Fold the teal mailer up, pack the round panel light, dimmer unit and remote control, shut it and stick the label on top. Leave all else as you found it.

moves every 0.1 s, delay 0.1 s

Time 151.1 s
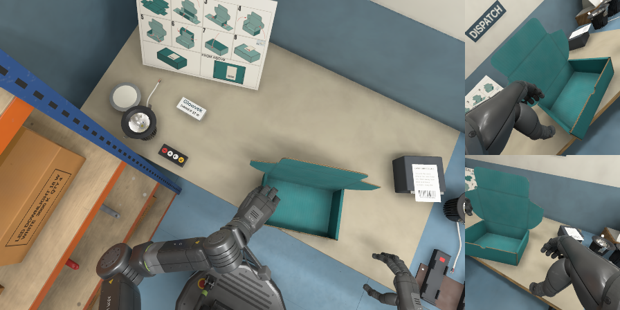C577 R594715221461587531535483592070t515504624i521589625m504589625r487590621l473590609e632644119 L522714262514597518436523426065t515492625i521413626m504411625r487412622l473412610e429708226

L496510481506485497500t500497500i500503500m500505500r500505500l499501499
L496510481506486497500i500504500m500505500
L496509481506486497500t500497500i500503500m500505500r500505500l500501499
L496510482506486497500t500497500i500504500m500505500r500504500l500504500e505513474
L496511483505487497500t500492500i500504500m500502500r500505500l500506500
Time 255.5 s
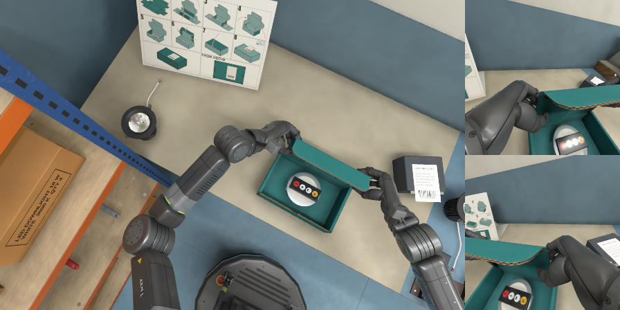C577 R585709282438571533551505586010t514538622i521562624m504563624r487564621l472562610e630689172 L544709305562571466455496411011t514463622i521437624m504436625r487436621l472437609e450691244

R506499494500501500500t501486502i499511501m500510501r500508500l500511500 L494498501500499500500t501515502i500489501m500491500r500493500l500490500
R506498494500501500500t502488502i500505501m500503501r500503500l500506500 L494498502t502512502i500496501m500497500r500498500l500496500
R508497494t502483501i501507500m500506500r500506500l500508500 L492497503501499500500t502517501i500493500m500494500r500494500l500492500
R511497494500501500500i501501500m500501500r500502500l500503499e507495493 L490497505t502511501i500499500m500499501r500498500l500497500
R513496494500501500500t501490500i500505500m500506500r500506500l500506499e508495493 L489496506500498501500t501509500i500495500m500495500r500493500l500493500
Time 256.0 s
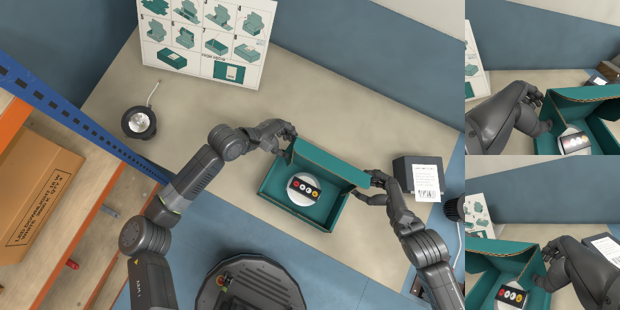C577 R588709279439571534553505585039t515519624i521573625m504572625r487572621l472575610e632689169 L540708307563571467457496410040t515482624i521426625m504427625r487428621l472425610e448691244

R515496494500502499500t500499500i500503500m500504500l500503500e508495493 L488496508500498501500t500499500i500498500m500497500r500496500l500497500
R520495493499503497500t499500500i500506500m500506500r500506500l500506500 L484494512501497503500t499500500i500495500m500494500r500494500l500494500
R524492492498504496500 L481492516502496504500t499499500i500497500l500497500
R527491492497504495500t499498500i500504500m500504500r500505500l500504500 L479490518503496506500t500503500i500495500m500495500r500495500l500495500
R526492492496504496500 L481492516502496505500t500502500
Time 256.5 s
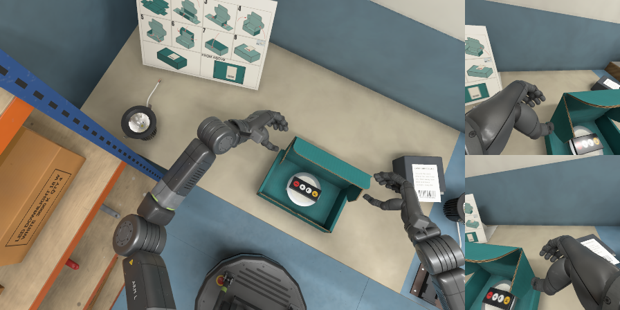C577 R597707277442573536557504582049t515514624i521579625m504578625r487579621l472581609e637686165 L534706312561573470461496408049t515486625i521422625m504422625r487421621l472419610e445688245

R517494495498503497500 L488494510502497503500
hold
L500498500
R500499499
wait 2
Le511511498
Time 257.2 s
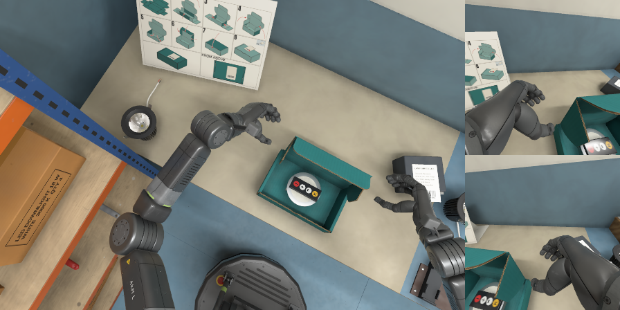C577 R604705275447577536560504580053t515512624i521581625m504581625r487582621l472584609e639684164 L528705317559577475465496407054t515487625i521418625m504419625r487418621l472416610e444685246

Le520520495
Le526525493
L500499499500500501500e527522494
Le529520494
Le531518494
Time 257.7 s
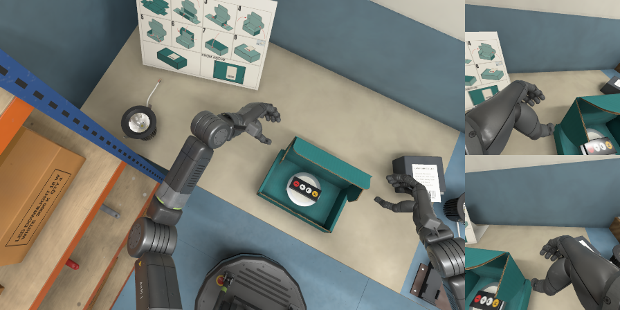C577 R604705275447577536560504580053t515512624i521581625m504581625r487582621l472584609e639684164 L528705317559577475465496407054t515487625i521418625m504419625r487418621l472416610e453694243

Le532516494
Le533513495
L501499498e529509495
Le517504498
L500499499
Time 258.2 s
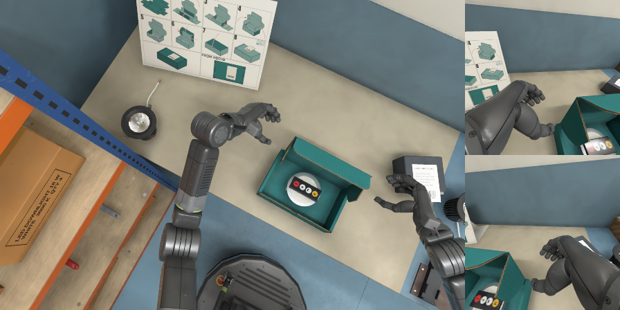C577 R604705275447577536560504580053t515512624i521581625m504581625r487582621l472584609e639684164 L529705317559577475465496407054t515487625i521418625m504419625r487418621l472416610e468701240

L499499499500500500500
hold
L500499499
R500498499500499500500t500498500i500503500m500502500r500502500l500502500 L500499498
R500495497499498498500m500503500l500503500 L496500492501502500500
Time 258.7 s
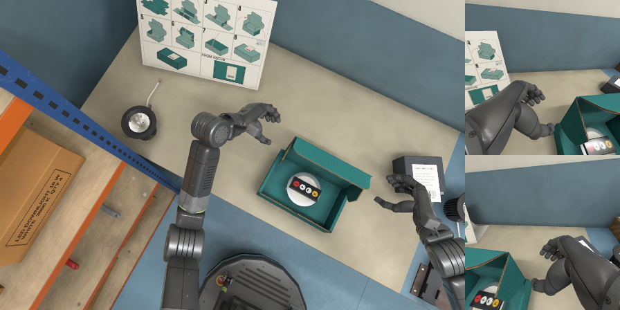C577 R604705275447577536560504580054t515512624i521581625m504581625r487582621l472584609e639684164 L528705317559577474465496407054t515487625i521418625m504419625r487418621l472416610e469702240

R500491495499496496500l500502500 L491501485502503500500t500501500
R500488494498495495500t500496500i500504500m500504500r500504500l501504500 L488503481503504501500
R499487494498494495500t500498500i500502500m500502500r500502500l501501500 L488503479503505501500i500499500m500499500r500499500l500499500
R499488494498494495500t500494500i500505500m500505500r500505500l500504499 L487503480503505501500
R499488495499494495500t500498500i500501500m500502500r500501500l500501500 L487503480503505500500t500501500
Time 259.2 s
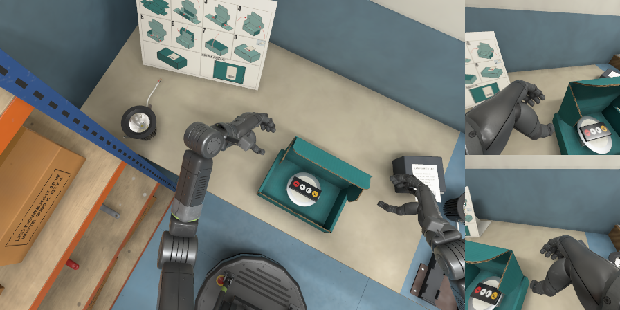C577 R604701273450581530554503584062t515509624i521585625m504585625r487586621l473588609e641680165 L524706309556579474459499409055t515488625i521418625m504418625r487418621l472415610e465705236

R500488494498494495500t500493500i500506500m500506500r500506500l500506498 L488503479503505501500
R500488494498494495500t500499500i500501500m500501500r500501500l500501500 L488503479503505501500m500499500
R500488494498494495500t500494500i500507500m500506500r500507500l500505498 L488503479503505501500
R500488494498494495500t500499500i500501500m500501500r500501500l500501499 L488503479503505500500t500501500i500499500r500499500l501499500
R500488494498494495500t500493500i500507500m500507500r500507500l500506498 L488503479503504500500
